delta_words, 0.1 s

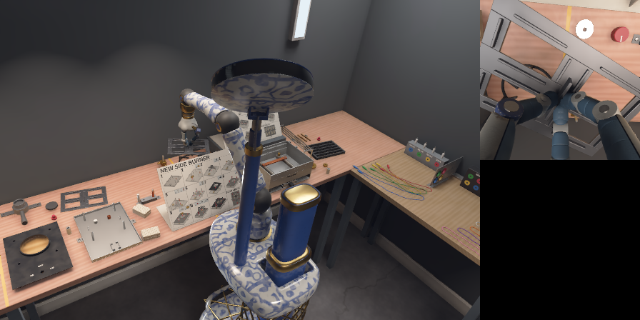R -180 981 1547, 0 100 0, -99 0 -14, 1, tips 0 -11 147, 6 4 146, -6 4 146. Base. Camera 1202, 5 57 82, 100 -8 0

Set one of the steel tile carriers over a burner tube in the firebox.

R right 49 up 8 away 22 cw 6 close 1t500511495i487491491m513491491 B500500500
